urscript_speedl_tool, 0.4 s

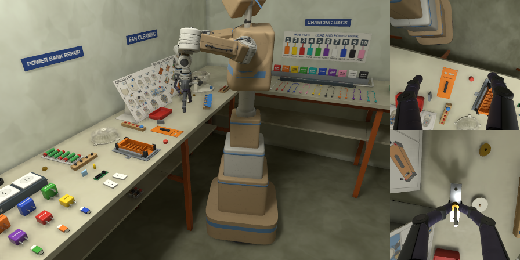R -135 666 1951, -1 100 0, 95 1 -32, 9, tips 0 -13 145, 0 13 146. L -63 538 1355, 0 100 0, -19 0 -98, 126, tips 0 75 146, 0 -74 147. Base. Camera 1587, -2 46 89, 100 4 0

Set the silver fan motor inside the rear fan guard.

speedl(in_tool([0.001, -0.001, -0.001, 0.00, 0.00, 0.00]), a=5) # right
rq_move(254) # right
set_thumb([0.000, 0.000, 0.000]) # right
set_index([0.000, 0.000, 0.000]) # right
speedl(in_tool([0.001, 0.000, 0.000, 0.00, 0.00, 0.00]), a=5) # left
rq_move(0) # left
set_thumb([0.000, 0.000, 0.000]) # left
set_index([0.000, 0.000, 0.000]) # left
set_base([0.000, 0.000, 0.000])
